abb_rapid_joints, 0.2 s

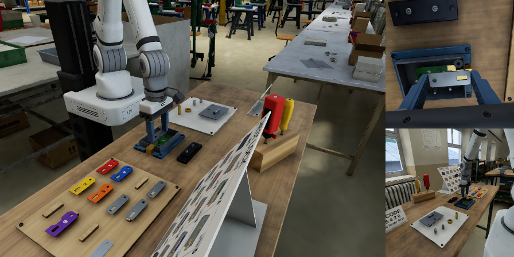R joints 27 20 127 0 33 -26, 425 -184 62, 1 -1 -100, -1 -100 1, 62. Torso joints 508. Base. Camera 843 -729 490, -40 75 -52, 87 48 2
MoveAbsJ [26.7,19.9,126.7,-0.3,32.8,-25.9], vmax, fine, tool0;
g_MoveTo 62.1;
Set_torso [508.1];
Set_base [0.0,0.0,0.0];

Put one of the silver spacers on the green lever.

MoveAbsJ [23.3,19.3,131.0,0.3,29.4,-23.0], vmax, fine, tool0;
g_MoveTo 54.3;
